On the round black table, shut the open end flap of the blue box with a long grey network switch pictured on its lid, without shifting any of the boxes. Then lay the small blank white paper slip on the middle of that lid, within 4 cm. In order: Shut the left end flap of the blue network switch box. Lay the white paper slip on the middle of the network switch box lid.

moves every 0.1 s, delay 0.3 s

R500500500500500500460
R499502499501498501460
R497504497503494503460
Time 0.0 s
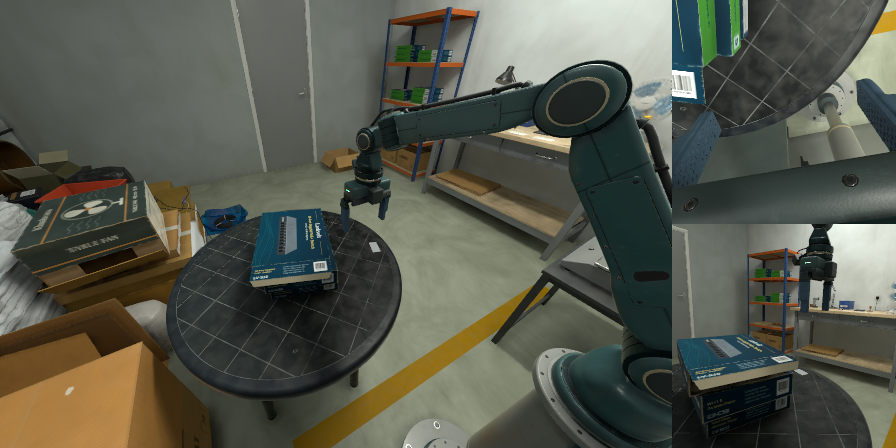C536 R519592378500600500588500548110

R494507494506489505500
R492509493508486507500
R492510492509484507500
R492510492510484507500
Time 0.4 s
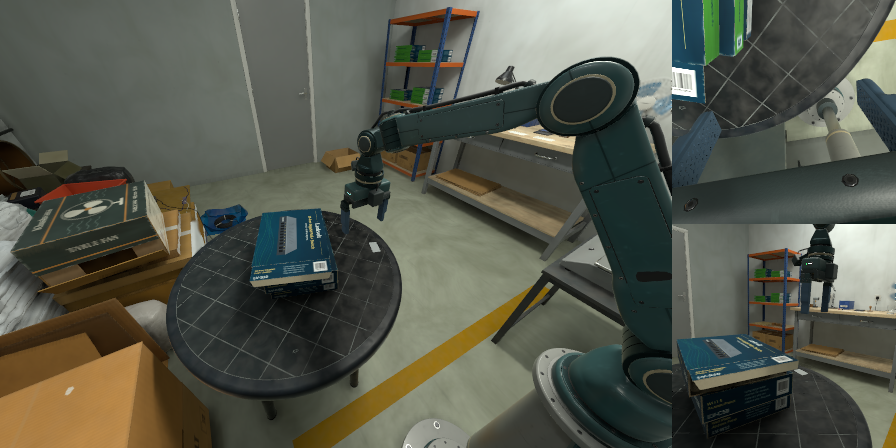C536 R517593377496600504584501555110

R491510491510484507460
R491510491510484507472
R491510492511484506500
R492509492511484506500
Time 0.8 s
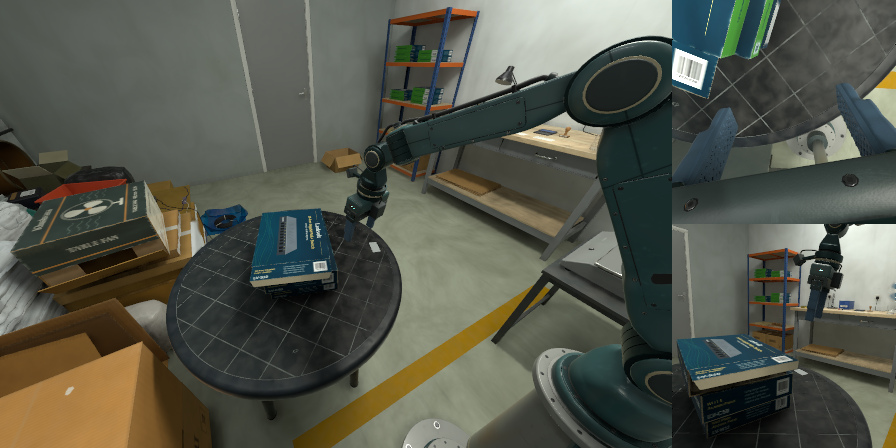C536 R514597374484598515569500572070

R492509492512484506500
R492509492512485506500
R491509492512485505500
R491509492512485505500
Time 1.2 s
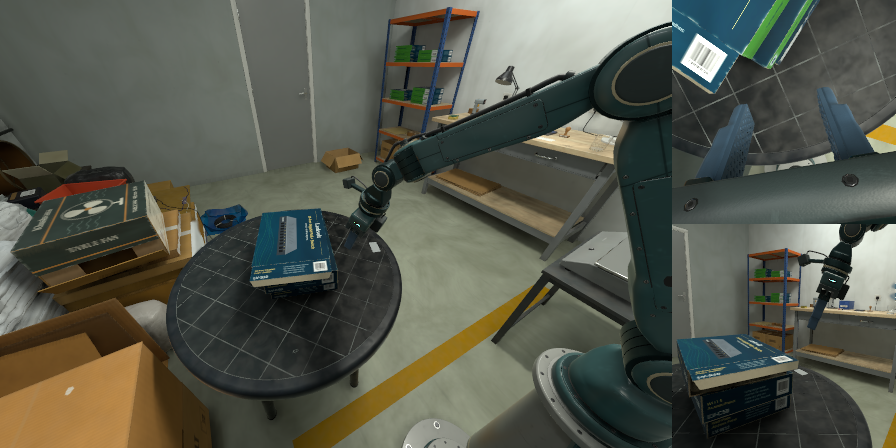C536 R510601371471593525551493585053

R491508492513485505500
R492508492514486505500
R492508492514486504500
R492508492514486504500
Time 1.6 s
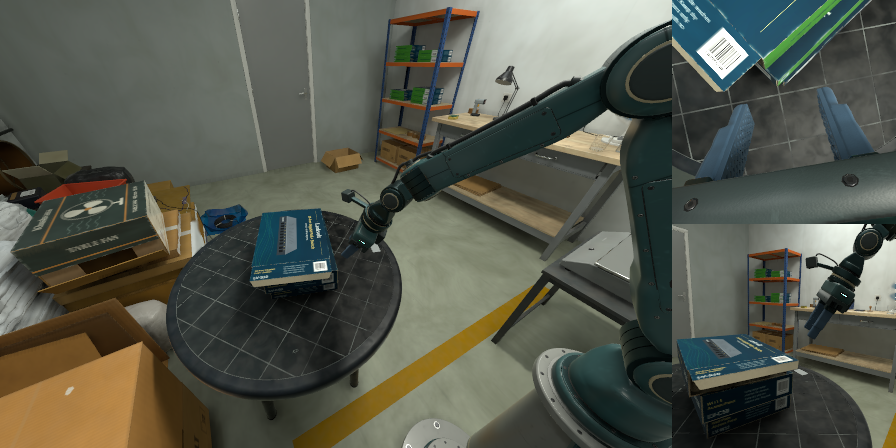C536 R507605368459585533534480592053

R491508492514487504500
R492508492515487504500
R492508492516487504500
R492507492516488504500
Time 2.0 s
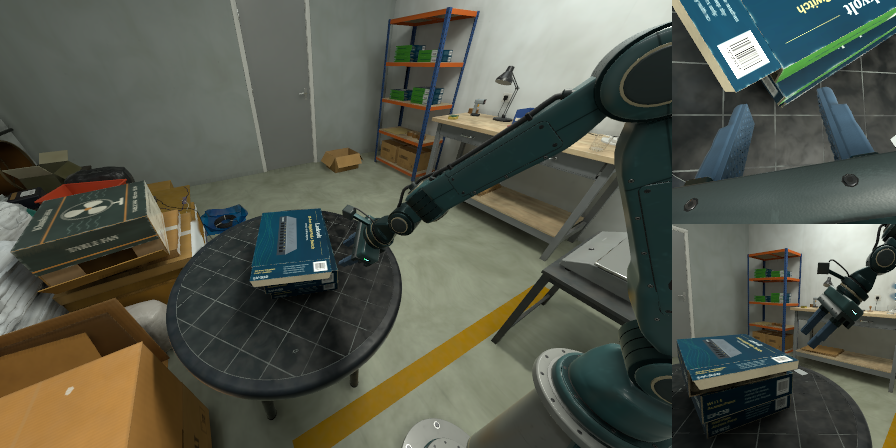C536 R503608364447575540517463591053

R492507492516488504500
R492507492516489504500
R492507492516489504500
R492507492517490504500
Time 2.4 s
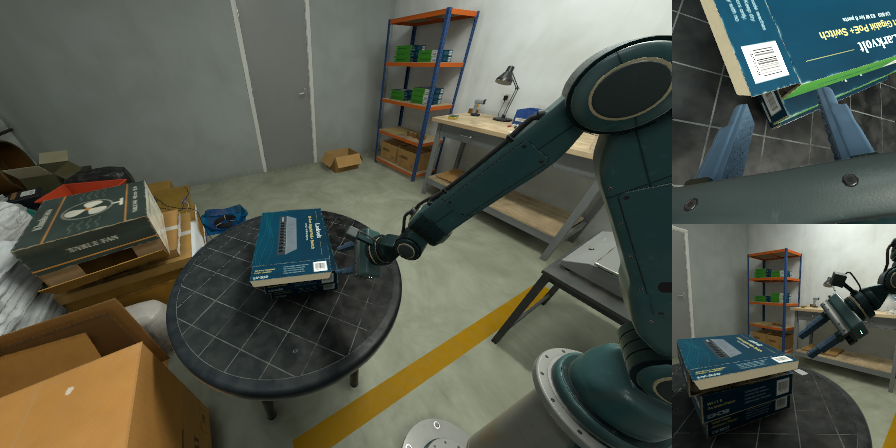C536 R500611361436562545504444583053

R492506492518491503500
R492507492518491503500
R492506492518491504500
R493506493518492504500
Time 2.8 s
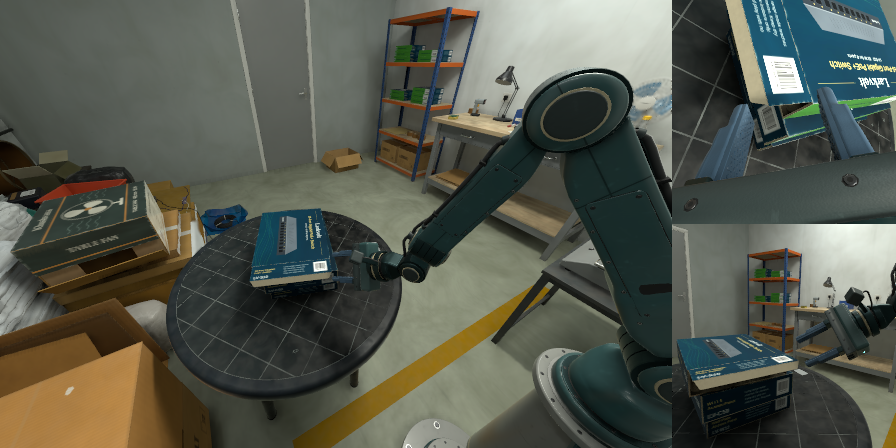C536 R497614358427547549497426567053

R492506492519493504500
R493506492519493504500
R492506491519493504500
R493506492519494504500
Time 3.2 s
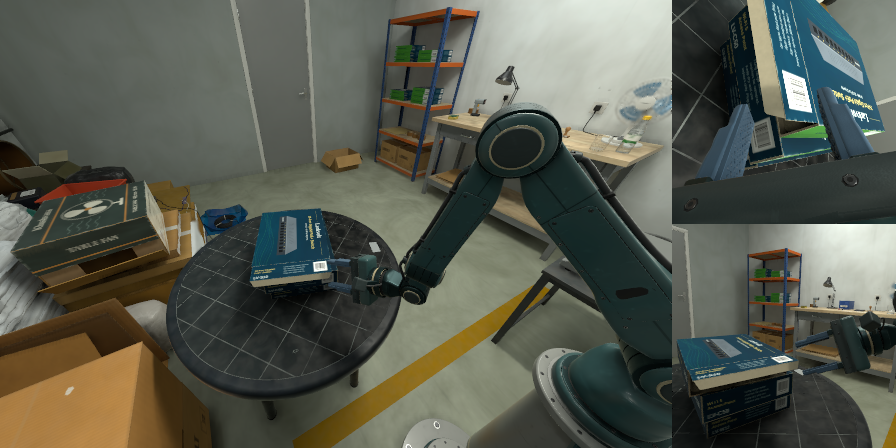C536 R494616355419531550494411545053

R493505492519495504500
R494505492519497504500
R494504493517498504500
R495504494515498503500
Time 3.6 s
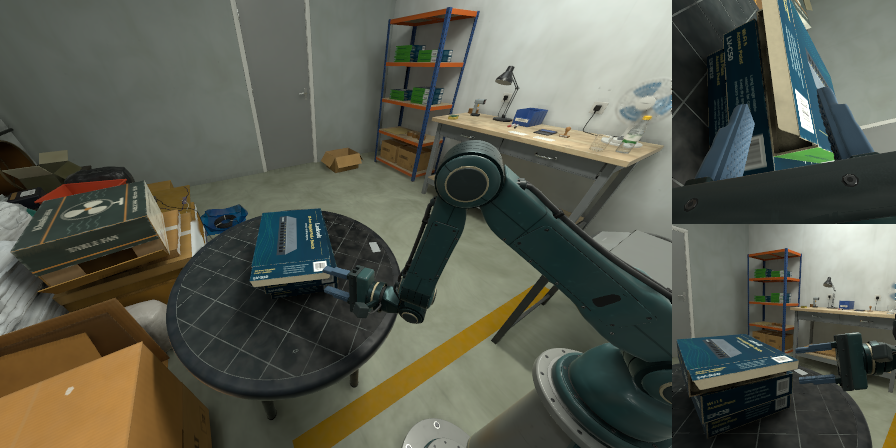C536 R491619351413513548496402519053

R496503495511498502500
R497502497508499502500
hold
R500501500502500500500
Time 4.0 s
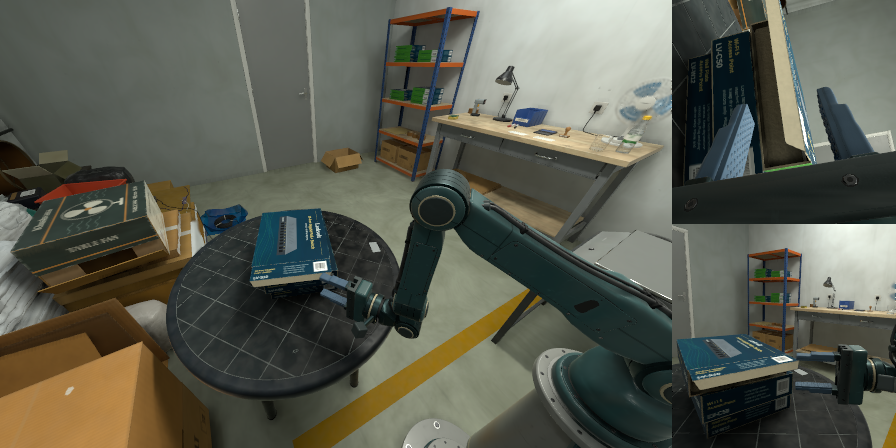C536 R489620349412499547500400498053

R500500500
hold
hold
R500502511500502500500
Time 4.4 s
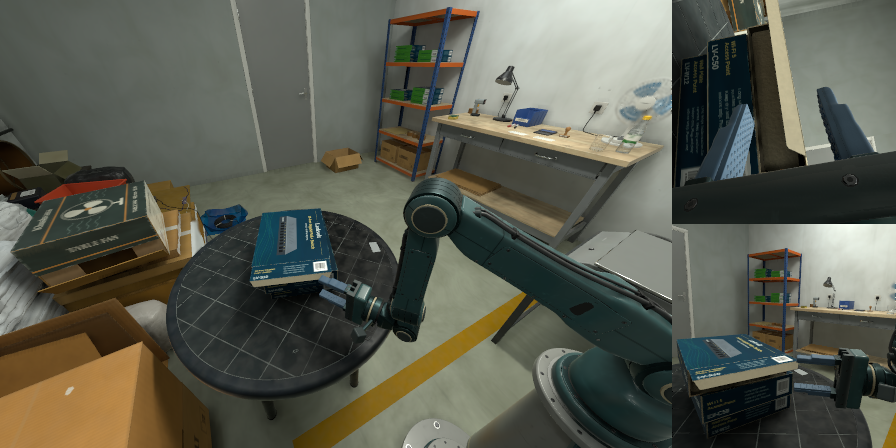C536 R489621349412496547501400494053

R499505522500504500500
R498509528500505500500
R497513524500504500500
R498517518
R499518512500502500500
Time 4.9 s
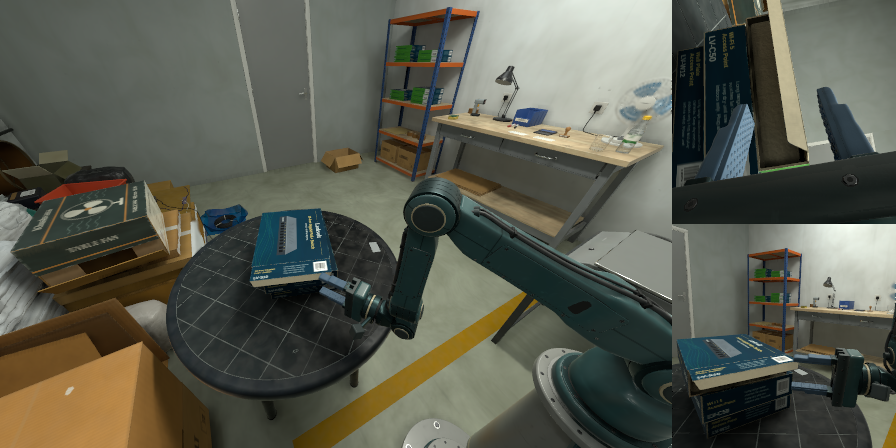C536 R488622354414496550501400494053

R499516509
R499513510500502499500
R499509509
R499506507
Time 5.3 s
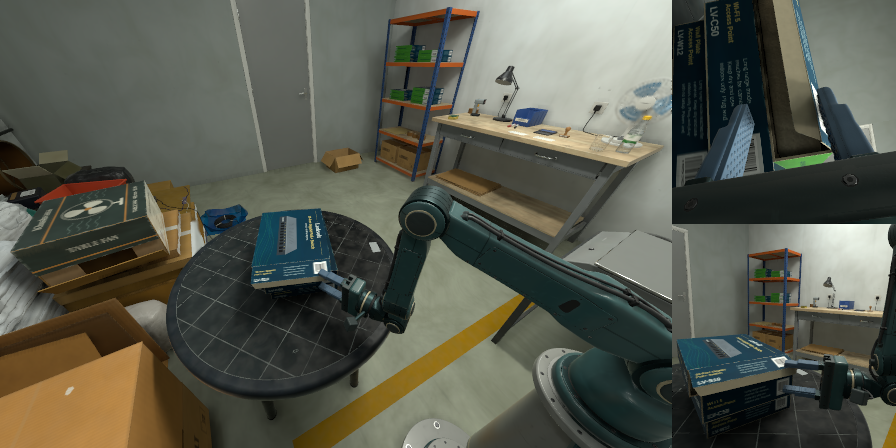C536 R487628361415496553501400493053

R499503505500501500500
R499502504
hold
hold
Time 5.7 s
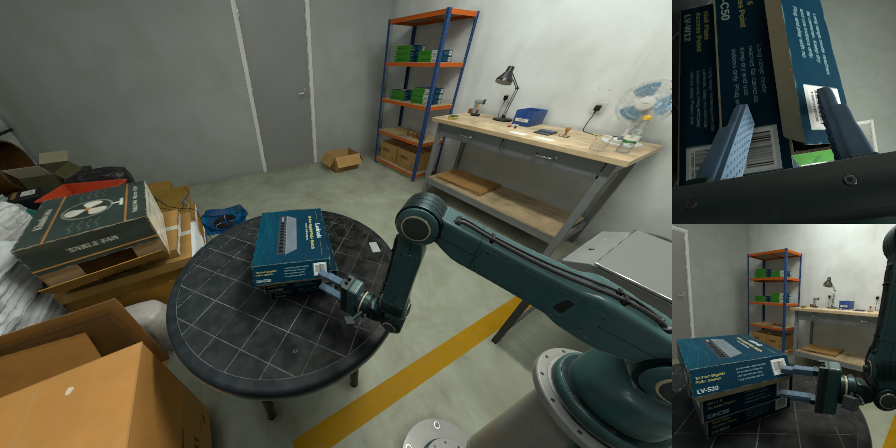C536 R487632364416497554500400493053

hold
R500500501
R500499502
R500492501
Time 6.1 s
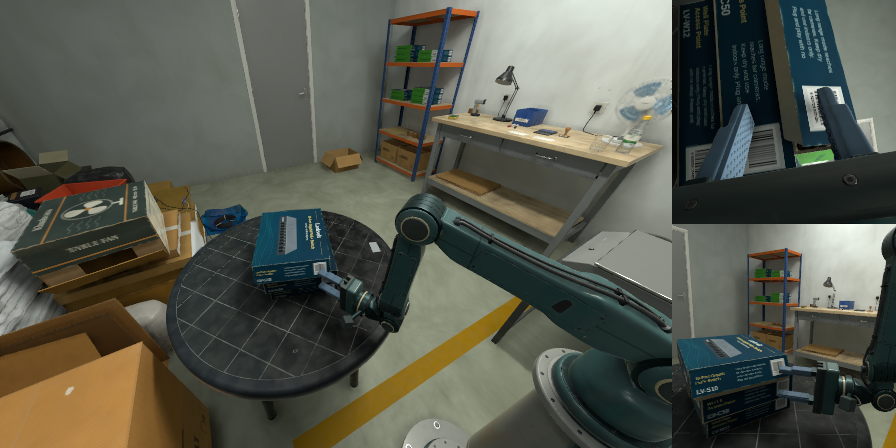C536 R487632365417497555500400493053

R500485499
R500485498
R500489499
R500493500
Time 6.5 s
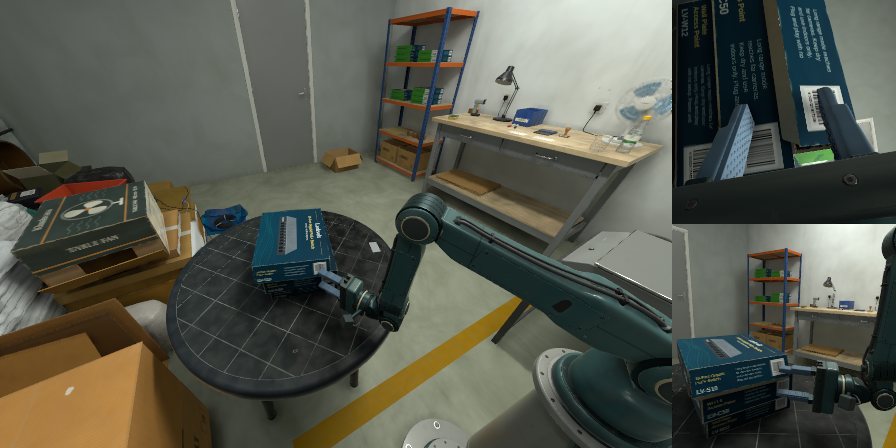C536 R487630365417496555500400493053

R500495500
R500495500
R500495500
R499494500
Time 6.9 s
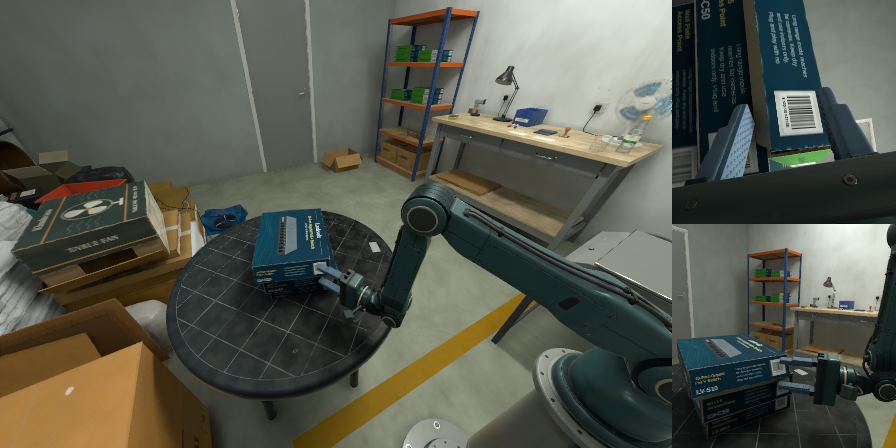C536 R487626365417497555499400493053

R499494500
hold
hold
hold
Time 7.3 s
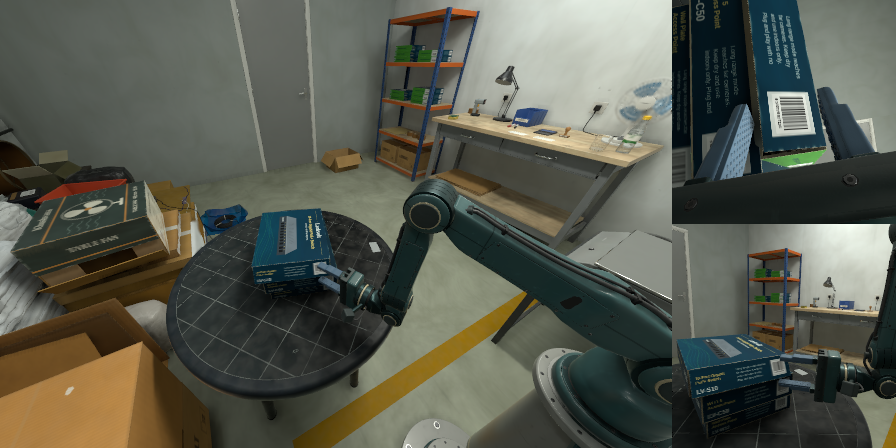C536 R487624365417497555499400494053

hold
R499499504
R499499508501501501500
R499499508
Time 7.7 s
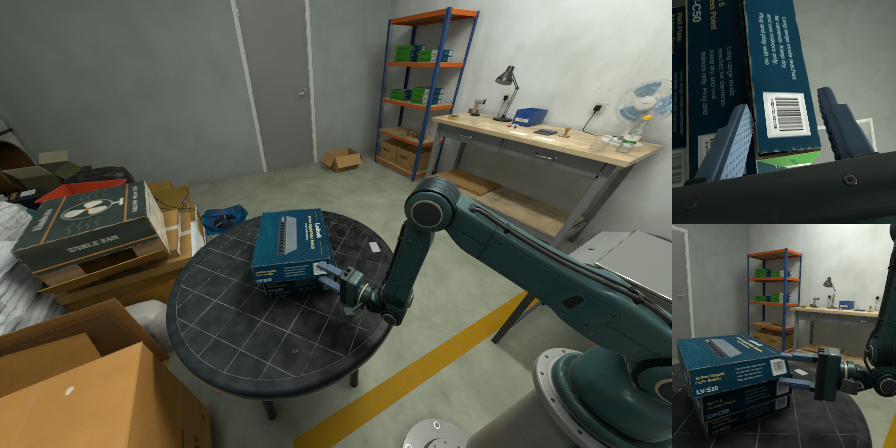C536 R487624365417497555499400494053

R499499505
R499500502
R500501501
R500504500
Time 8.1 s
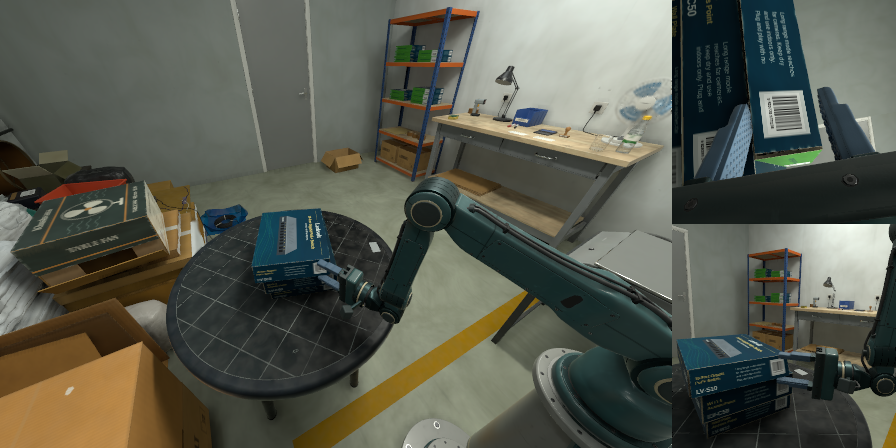C536 R486624367417497556500400493053

R500506499
hold
hold
hold
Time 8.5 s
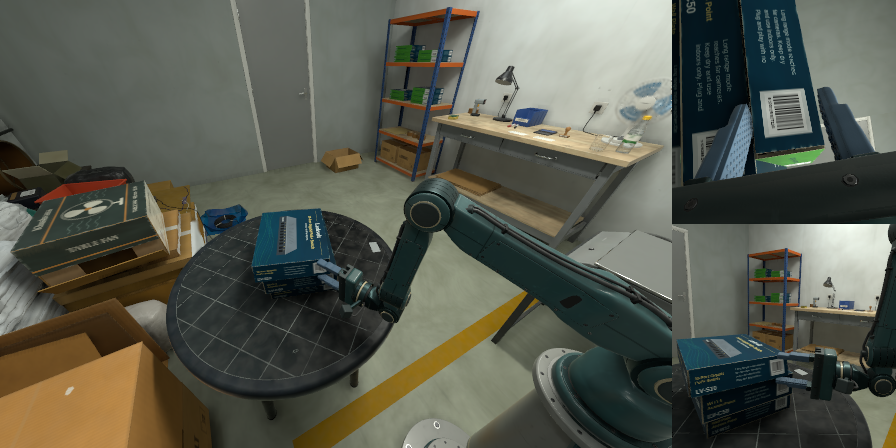C536 R486625367417496556500400493053

R502511496496499502500
R503520493493499504500
R503522494491499505500
R501516499492500506500
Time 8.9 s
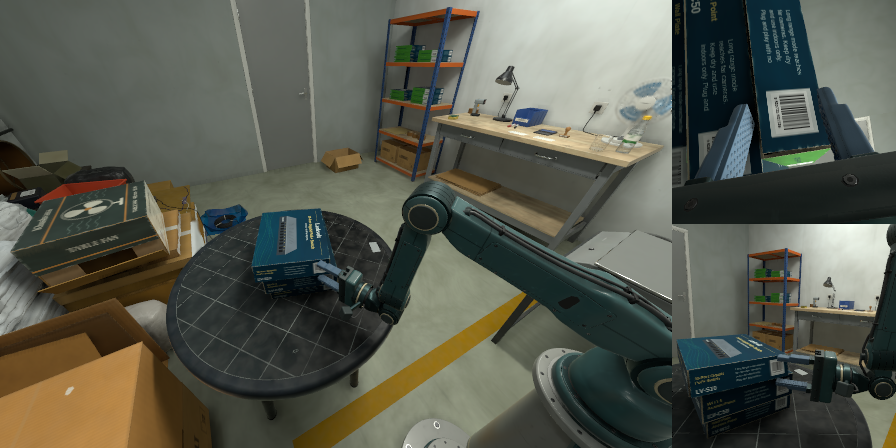C536 R486627367417496556501400494053

R501511503493500505500
R500506506495501503500
R500501506497501501500
R500500505
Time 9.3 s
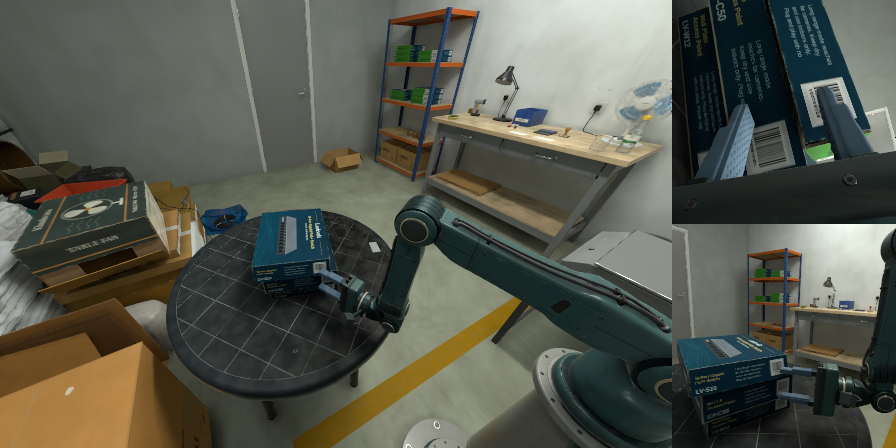C536 R487634366417496555509401506053

hold
hold
hold
R511499494495500499500
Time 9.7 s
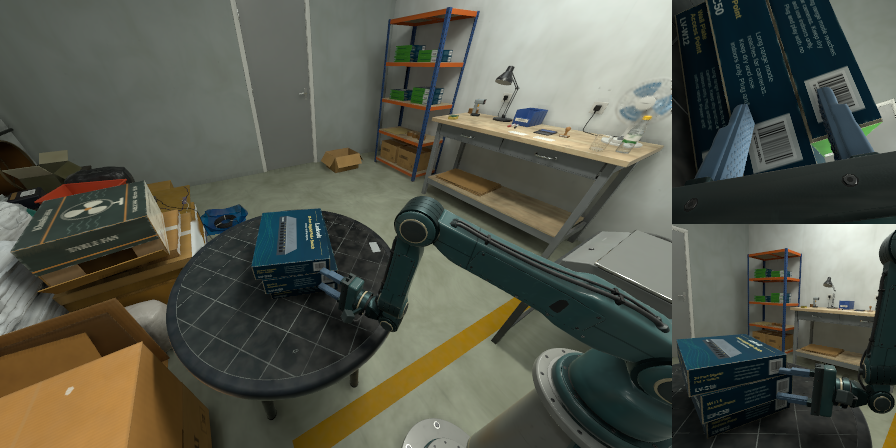C536 R487634368417497556510401508053

R524499489489501499500
R532498490484503498500
R532498495482504498500
R530498501481505499500
R528499506481506500500
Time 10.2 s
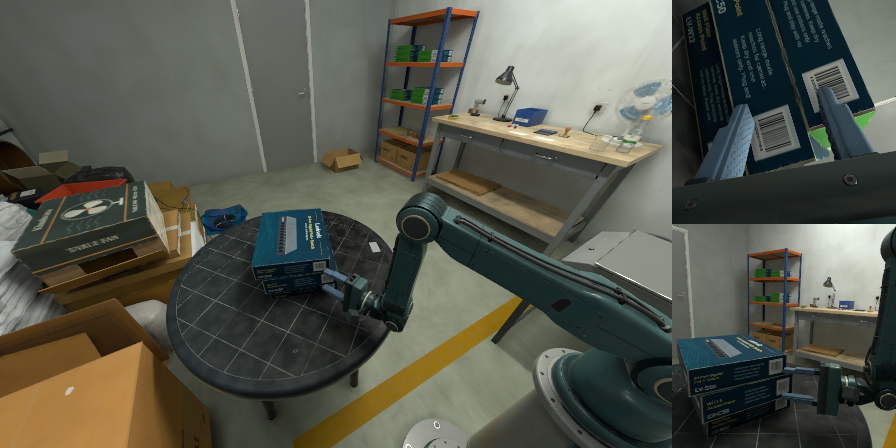C536 R493634365418503557509402518053

R525500510481508501500
R523500512482509501500
R521500514482509501500
R520501516483509501500
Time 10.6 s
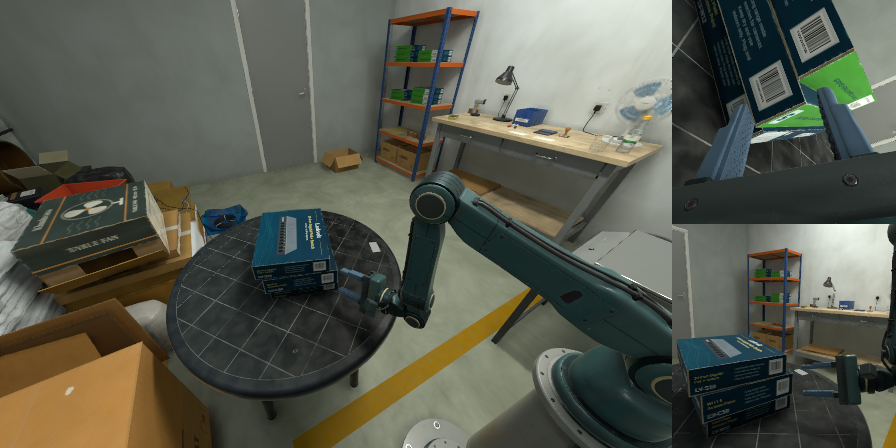C536 R505633365422520560510410542053

R518501518483510502500
R518502518483511502500
R517501519484512502500
R516502521485513502500
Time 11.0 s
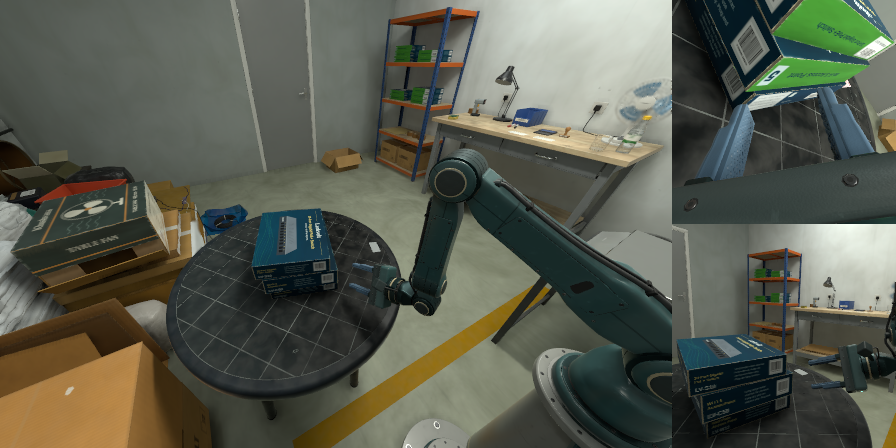C536 R514634371430534563519423561053

R515502522485513502500
R515503522485514502500
R514502522486514503500
R513503523486514503500
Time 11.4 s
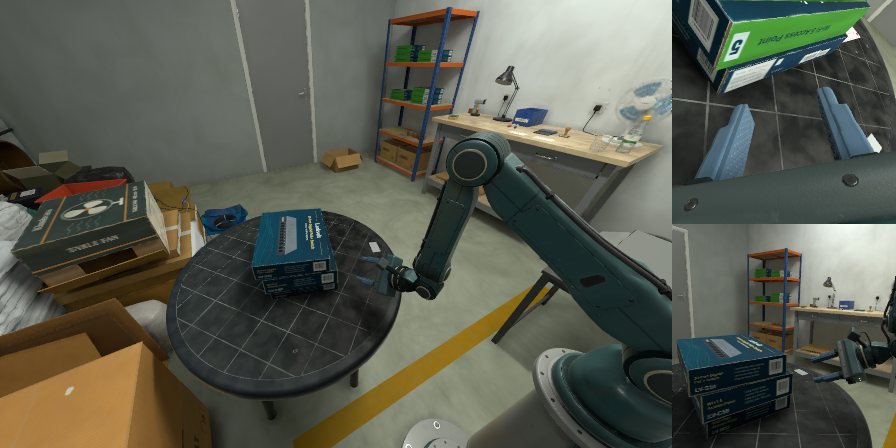C536 R520635379440546565533440573053

R512503523486514503500
R512504524487514502500
R512504523487515502500
R512505524487515503500
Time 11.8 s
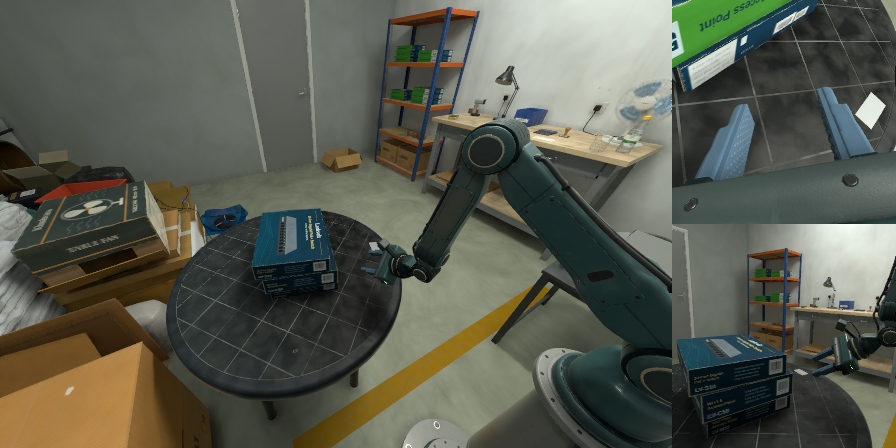C536 R526636388450557565549457575053

R511505525488516503500
R511506525488516503500
R510506524488516503500
R511507525488516502500
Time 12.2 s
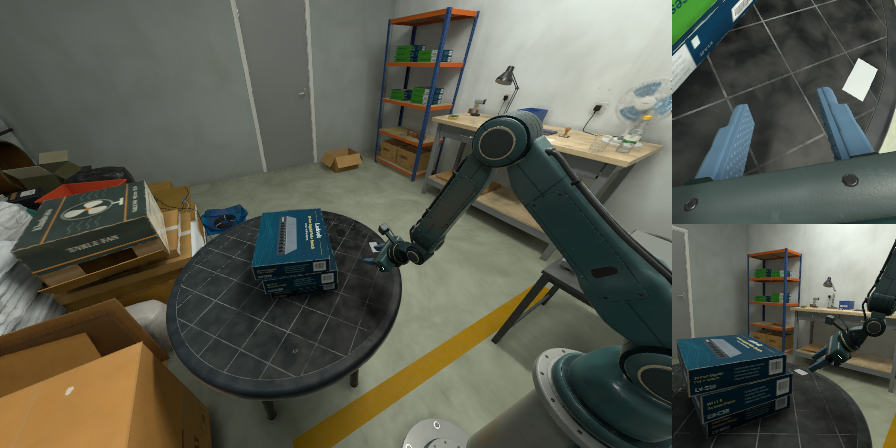C536 R531638398461567563566473570053

R509508526489516502500
R509509526490516502500
R508510526490517502500
R507511526490517502500
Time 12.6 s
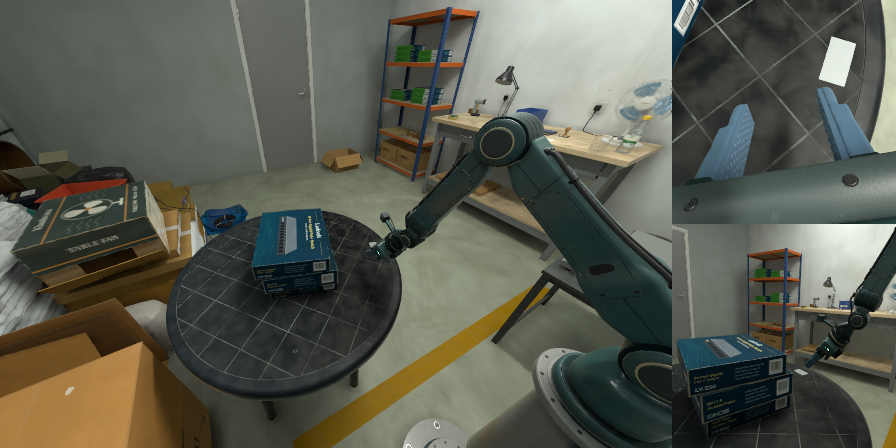C536 R535640408473576558581486557053

R507514526490518502500
R506515526490517501500
R504515522491514501500
R502514518494511500500
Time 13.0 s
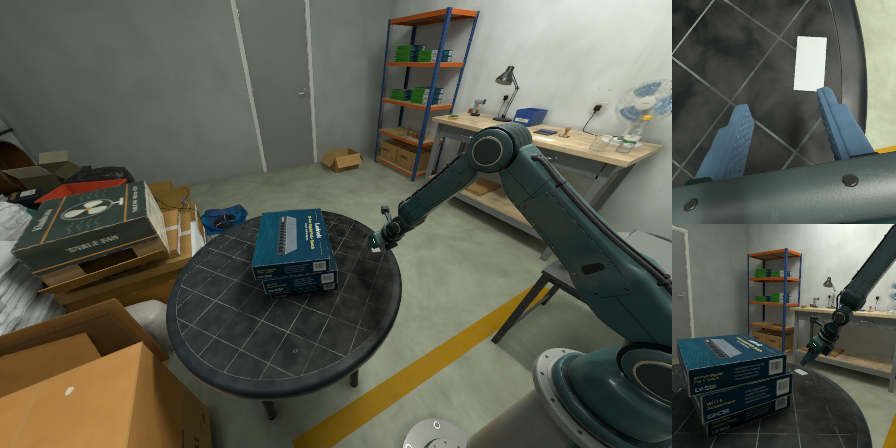C536 R538644419483584552593495537053

R501513512496508500500
R500509508497506500500
R500505504
hold
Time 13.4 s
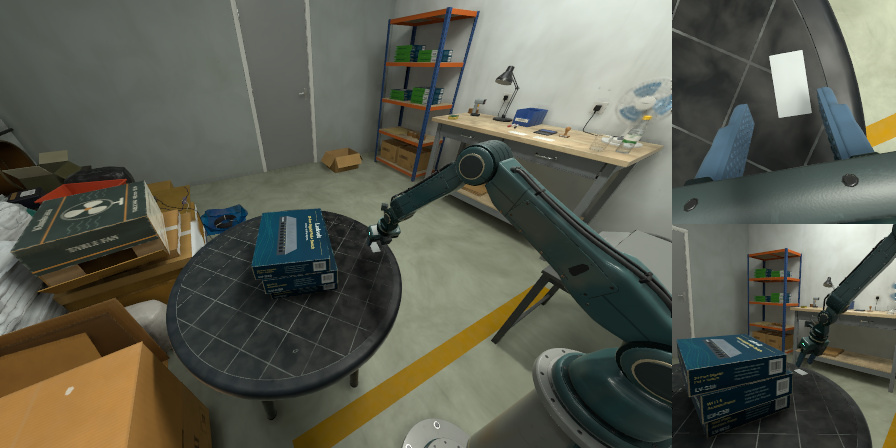C536 R540651427492589545598499519053

hold
R500500500
hold
R500501501
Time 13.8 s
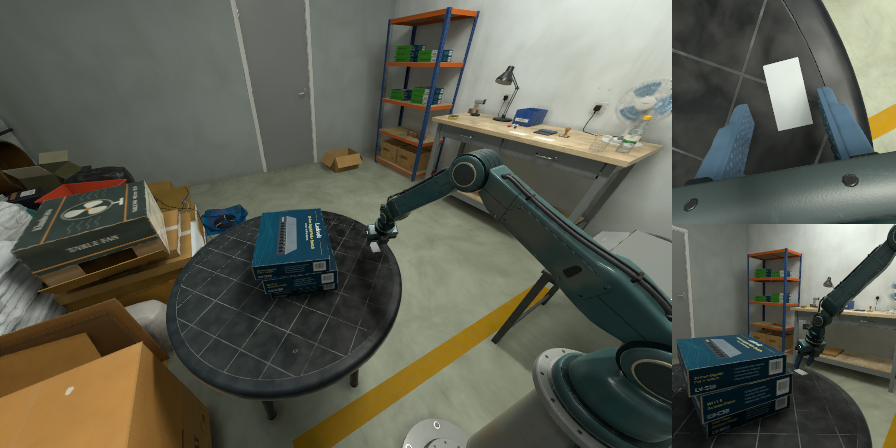C536 R540652429494590543599500515053

R500503503
R500504504
R500504505
R500504505
R500504505
R500504504
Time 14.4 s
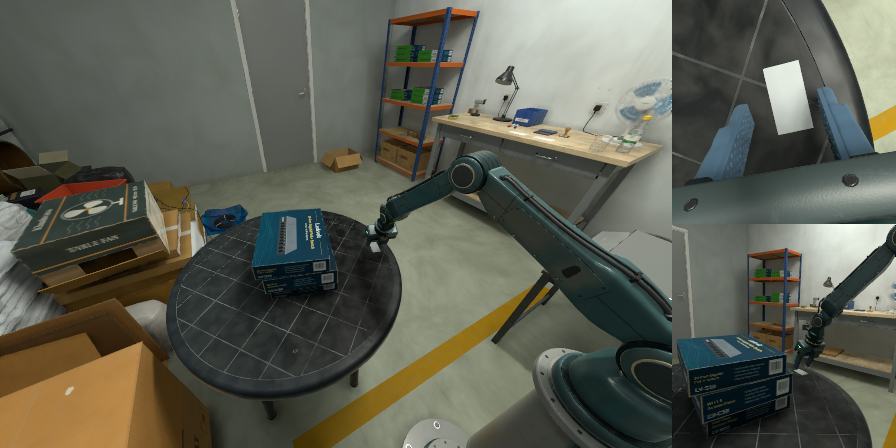C536 R540654430494590543599500515053

R500504504
R500504505
R501504505
R501505504
